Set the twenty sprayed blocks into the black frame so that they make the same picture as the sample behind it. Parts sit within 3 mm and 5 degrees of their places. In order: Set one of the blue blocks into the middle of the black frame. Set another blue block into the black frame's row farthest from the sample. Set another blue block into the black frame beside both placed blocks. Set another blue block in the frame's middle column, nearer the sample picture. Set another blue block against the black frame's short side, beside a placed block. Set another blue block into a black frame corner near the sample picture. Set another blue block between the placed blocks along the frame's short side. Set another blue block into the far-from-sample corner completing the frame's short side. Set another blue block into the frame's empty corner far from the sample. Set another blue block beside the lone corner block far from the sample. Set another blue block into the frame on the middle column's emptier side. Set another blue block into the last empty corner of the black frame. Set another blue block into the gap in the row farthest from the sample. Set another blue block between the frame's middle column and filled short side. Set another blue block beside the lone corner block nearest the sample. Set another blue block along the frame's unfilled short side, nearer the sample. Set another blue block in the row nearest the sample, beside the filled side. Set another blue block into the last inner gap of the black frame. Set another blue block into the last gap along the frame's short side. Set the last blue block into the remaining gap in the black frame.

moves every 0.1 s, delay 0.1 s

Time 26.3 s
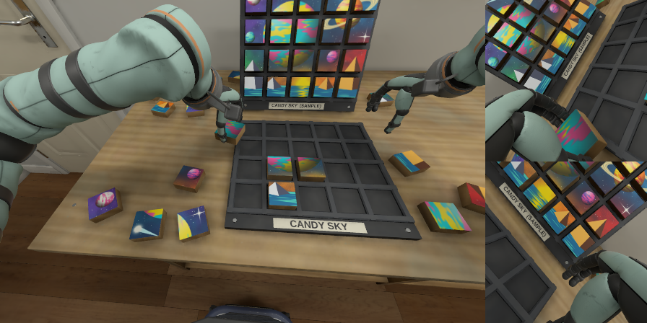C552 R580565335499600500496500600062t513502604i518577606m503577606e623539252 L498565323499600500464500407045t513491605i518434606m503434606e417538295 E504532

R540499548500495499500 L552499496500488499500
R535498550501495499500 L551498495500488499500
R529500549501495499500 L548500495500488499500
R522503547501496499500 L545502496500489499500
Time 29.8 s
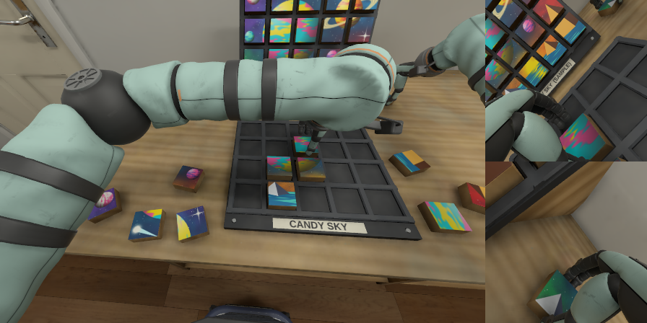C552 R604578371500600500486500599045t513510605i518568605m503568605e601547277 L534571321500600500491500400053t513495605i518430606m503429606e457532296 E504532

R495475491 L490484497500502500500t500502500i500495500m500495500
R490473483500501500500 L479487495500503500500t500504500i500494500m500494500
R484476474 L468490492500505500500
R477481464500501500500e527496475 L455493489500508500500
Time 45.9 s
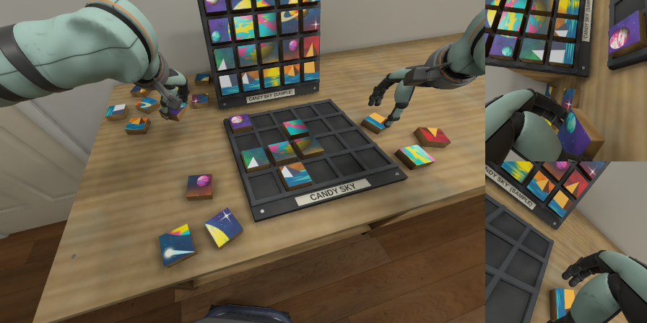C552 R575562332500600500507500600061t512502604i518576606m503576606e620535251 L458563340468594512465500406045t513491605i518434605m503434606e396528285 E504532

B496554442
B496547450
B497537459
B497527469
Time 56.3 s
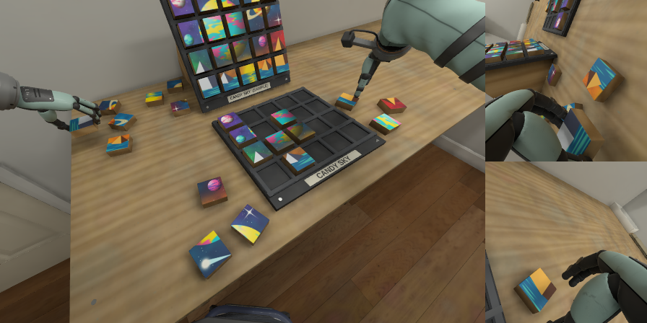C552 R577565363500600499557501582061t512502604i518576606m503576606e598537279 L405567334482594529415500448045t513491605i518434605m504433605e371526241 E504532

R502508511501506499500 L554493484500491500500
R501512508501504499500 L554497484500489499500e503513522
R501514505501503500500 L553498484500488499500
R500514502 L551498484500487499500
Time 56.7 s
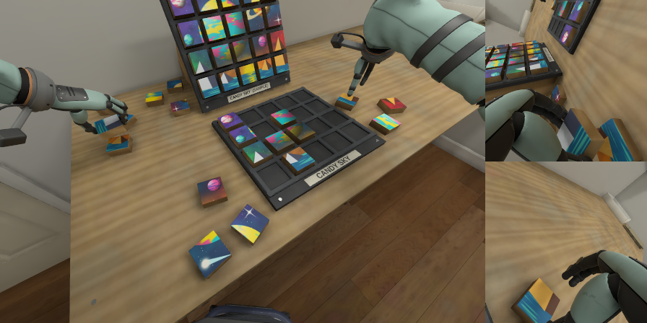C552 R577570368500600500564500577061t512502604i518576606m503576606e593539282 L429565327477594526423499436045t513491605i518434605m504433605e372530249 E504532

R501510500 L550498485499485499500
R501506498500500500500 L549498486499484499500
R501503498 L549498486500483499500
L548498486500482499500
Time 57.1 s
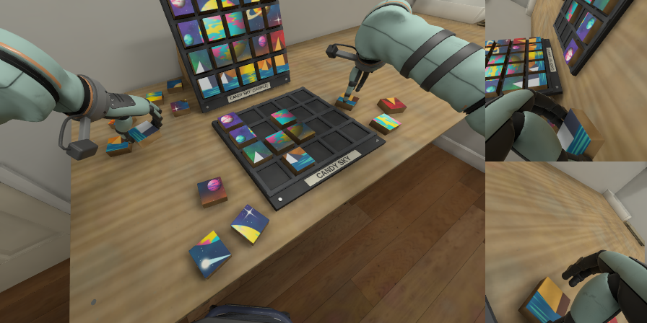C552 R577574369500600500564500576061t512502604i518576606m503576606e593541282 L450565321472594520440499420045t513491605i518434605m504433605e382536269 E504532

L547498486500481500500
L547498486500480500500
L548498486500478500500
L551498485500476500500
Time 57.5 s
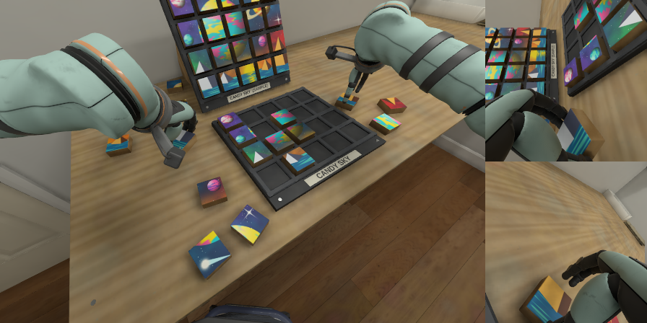C552 R577574369500600500564500576061t512502604i518576606m503576606e593541282 L471565315468594511465499406045t513491605i518434605m504433605e407526288 E504532

L555497484500472499500
L558497484500468499500
L557499484501466500500
L553502484501467500500
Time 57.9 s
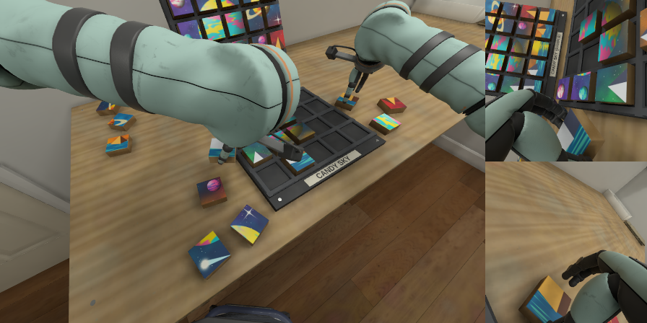C552 R577574369500600500564500576061t512502604i518576606m503576606e593541282 L495565308465594495510499401045t513491605i518434605m504433605e445505289 E504532

L544505486501472499500e571484477
L532508490501478499500e554492478
L519510494500486498500e534502488
L509510496500494498500
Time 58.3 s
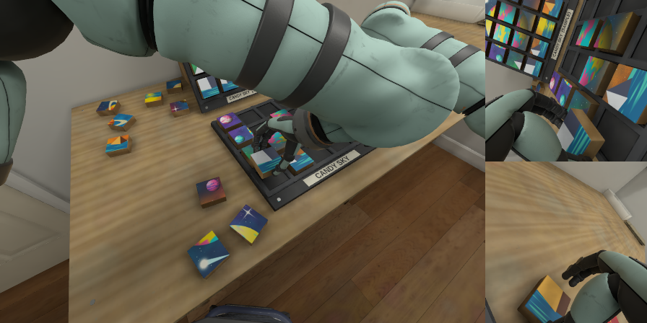C552 R577575369500600500564500576061t512502604i518576606m503576606e592541282 L512568303468594484546500411045t513491605i518434605m504433605e467500280 E504532

L503508498500498499500
L500505499
hold
L499499499
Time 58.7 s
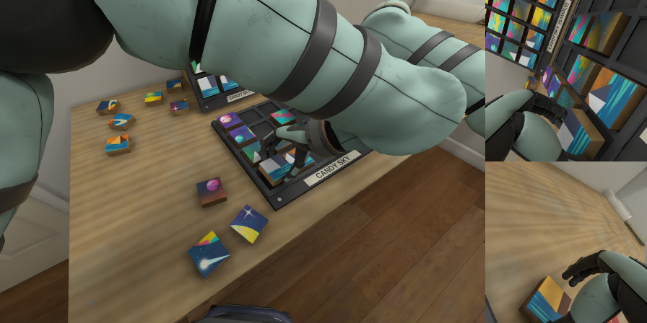C552 R577574369500600500564500576061t512502604i518576606m503576606e592541282 L515572302471594482551500414045t513491605i518434605m504433605e471502279 E504532

hold
hold
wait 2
L497498499
hold
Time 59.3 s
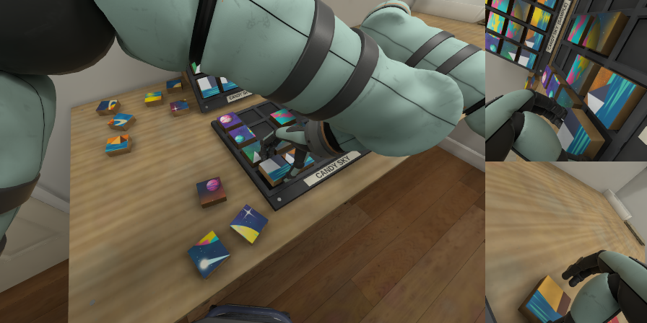C552 R577574369500600500564500576061t512502604i518576606m503576606e592541282 L515572302471594482551499414045t513491605i518434605m504433605e471502280 E504532

hold
L499499499
hold
R499499498t500503500i500498500m500497500 L499499499
R498504498t500505500i500496500m500495500 L498501500
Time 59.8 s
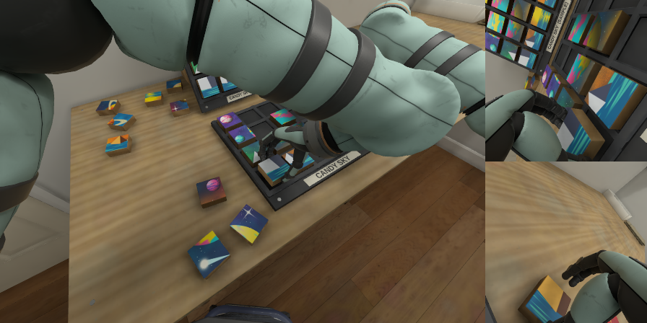C552 R577575369500600500564500576060t513503604i518576606m503576606e592541282 L514573302471594482551500414045t513491605i518434605m504433605e471502280 E504532

R498509498t500505500 L498504500
R498509498t500505500i500496500m500495500 L499506500
R499506498t500505500i500496500m500495500 L499506499t501487499i499508499m500505499
R499503499t500504500i500496500m500495500 L499504499t500496500i500503500m500502500
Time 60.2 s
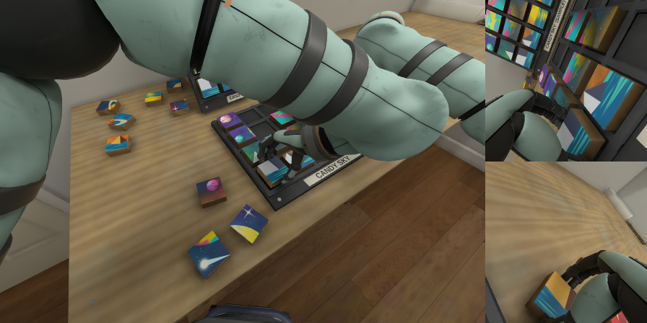C552 R577579369500600500564500577049t513508604i518571606m503570606e593543282 L514575303471594482551500414045t513491605i517434605m504434605e471503280 E504532

Rt500499500i500496500m500499500 L499502499t500501500i500499500m500499500
Rt500499500i500496500 Lt500501500i500499500m500498500
Rt500506500i500498500m500497500 Lt500501500i500498500m500497500
R499499499t501514499i499495499m500495499 Lt500501500i500498500
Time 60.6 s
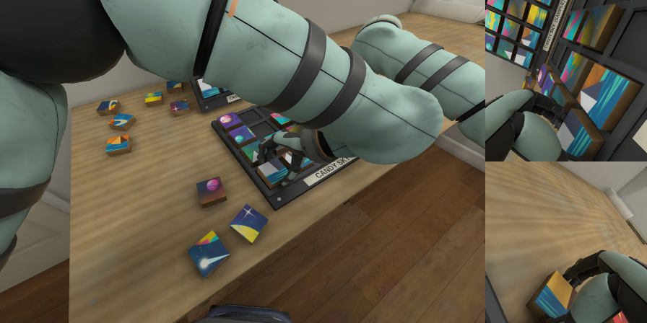C552 R577579369500600500564500576048t513508604i518568606m503568606e593544283 L514576303470594483551500414048t513493605i517432605m503433605e471504281 E504532

Rt501519498i499491499m500494499 L498499499t500501500m501497500
L498495499i501498500m501496501
Rt501518497i500490498m500493498 L498491500i501498500
R499495498 L499486500t500499500i500499500
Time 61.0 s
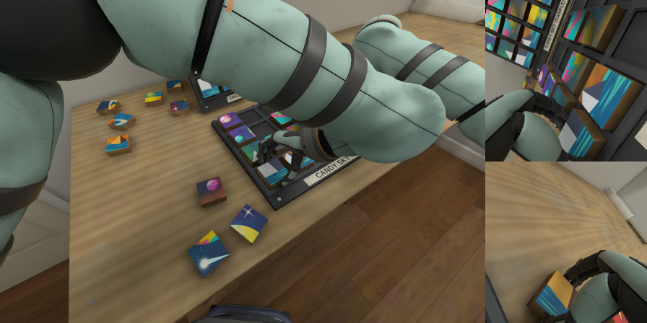C552 R577579369500600500564500576045t513510605i517568605m503568606e593544282 L514574303471594482551500414052t513494605i518430605m504430606e471502280 E504532

R499489498i500490499 L499482499i500499500m500499500
R499481497 L497481500500502500500
R498475496500498500500 L492483502500506500500t500502500i500496500m499497500e487498505
R497474494500495500500 L483486507501512499500t500504500i500494500m499495500e473502513
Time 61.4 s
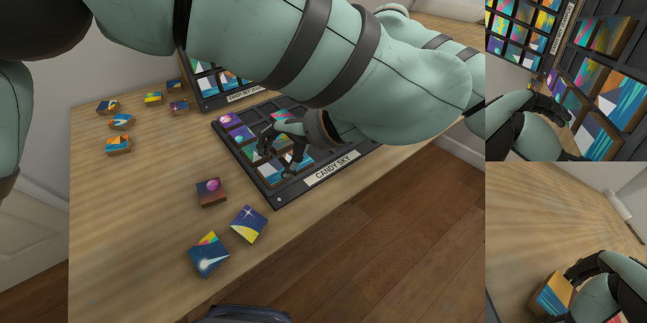C552 R577574368500600500564500577045t513510604i518568605m503568605e593542282 L513568303470594483549500413052t513494605i518429605m504429606e469499279 E504532

R497476491500492500500 L474491513501518498500
R496482487500488500500 L462495518500526497500
R496488485500485500500 L454497522500532496500
R495493483500483500500 L449499523500534495500
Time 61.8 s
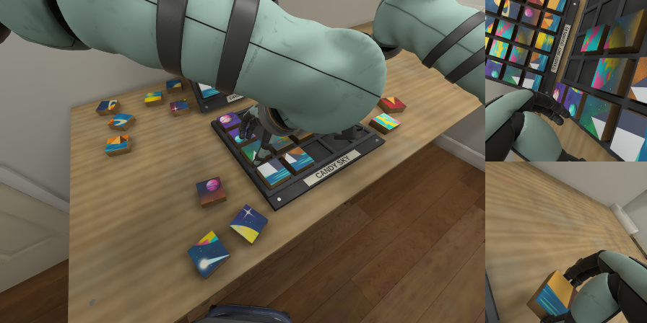C552 R576565364500600500549500587045t513510604i518568605m503568605e599538278 L498565312471595496511499401061t513497605i518424605m503424606e440504288 E504532

R495496482500483500500 L448499522500534495500e408551507
R496498482500483500500e517502487 L451498520500531496500e418551494
R496499482499482501500 L455499517500527497500
R496498481499482501500 L459498514499525497500
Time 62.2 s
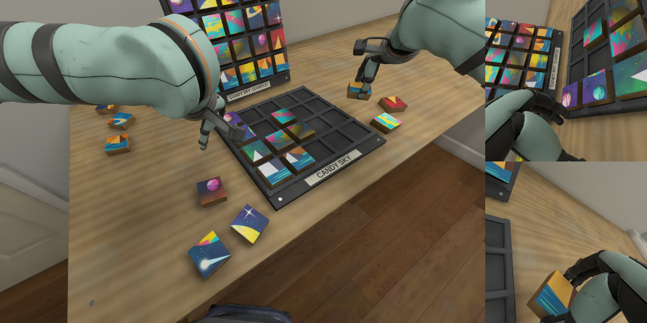C552 R574565356500600500524500597045t513510604i518568605m503568605e608539271 L477565321478597508464499407061t513497605i518424605m503424606e404524285 E504532

R497499482500482500500 L461499513498523497500
R497499483500482500500 L461499512498522497500
R496499483499483501500 L462499510498522497500
R496498482499483501500 L462499509498521497500
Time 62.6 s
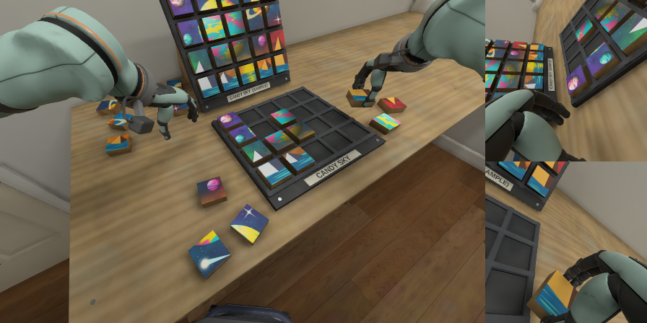C552 R573565349500600500497500600045t513510604i518568605m503568605e614540266 L460565327487599511434499425061t513497605i518424605m503424606e385531272 E504532

R496499482500482500500 L461498508498520497500
R496499482500482500500 L458498506497520497500
R496499483499483501500 L455499504496521498500
R496500484499483501500t500517498 L451501500495521498500
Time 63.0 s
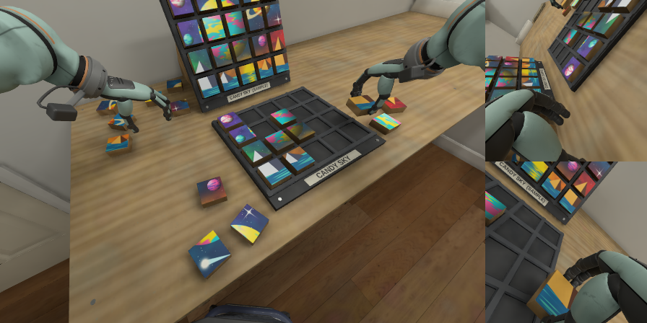C552 R571565341500600500470500595045t513510604i518568605m503568605e619542260 L441565330495599509414500448061t513497605i518424605m503424606e377533260 E504532

R498502484500484500500 L450504497494519497500
R498505486500487500500 L457507493495514498500
R498509490499491500500 L467511491496510499500
R499510493499494500500 L480514493497506500500
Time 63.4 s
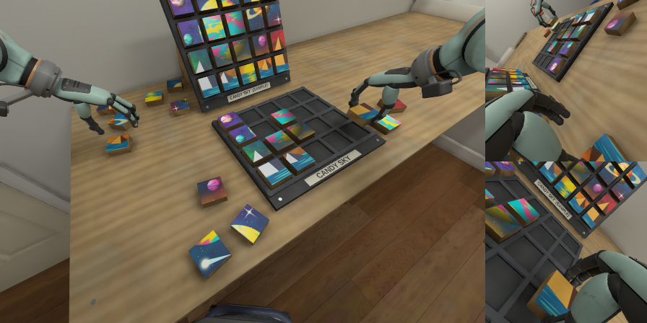C552 R569568336500600500451500587045t512510605i518568605m503568605e621544257 L423568328500600502405501469061t513497605i518424605m503424606e374533254 E504532

R500511496500497500500 L490515496498502501500
R500509498 L496511497
R500505499 L499506498
R500501499 L500502499
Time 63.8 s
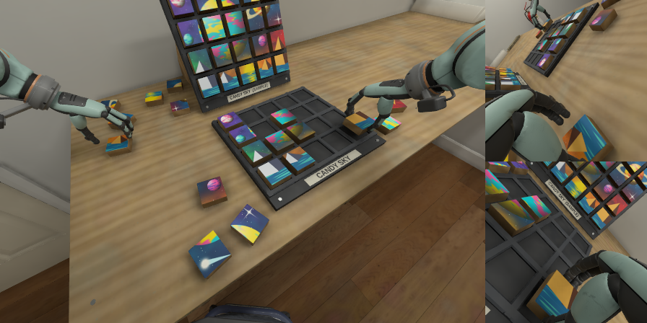C552 R569572335500600500449500586045t512510605i518568605m503568605e622546256 L420574327500600501405500470061t513497605i518424605m503424606e373534253 E504532

L501500499
hold
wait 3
R501499498 L501498498
R502499498
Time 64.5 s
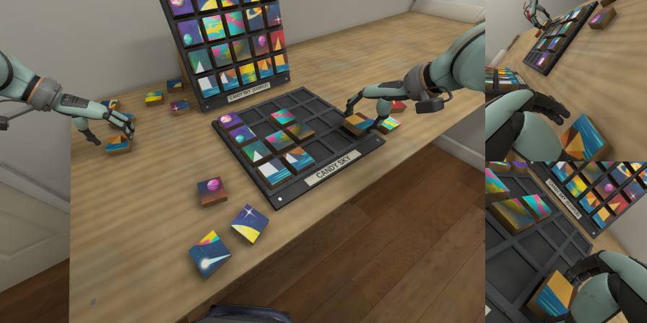C552 R569572335500600500449500586045t512510605i518568605m503568605e622546256 L420574327500600501405500470061t513497605i518424605m503424606e373534253 E504532

hold
L501499499
hold
hold
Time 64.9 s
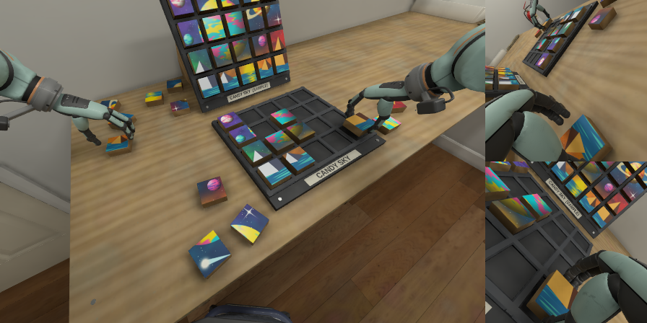C552 R570572335500600500449500586045t512510605i518568605m503568605e622546256 L420574327500600501405500470061t513497605i518424605m503424606e373534254 E504532

R500502499500499500500 L500505499t500496500i500505500m500505500
R500505500500498500500 L500510500499499499500
R500506500 L500510500t500496500i500505500m500505500
R500506499t500513498i500492499m500495499 L500507500500499500500t500496500i500505500m500505500
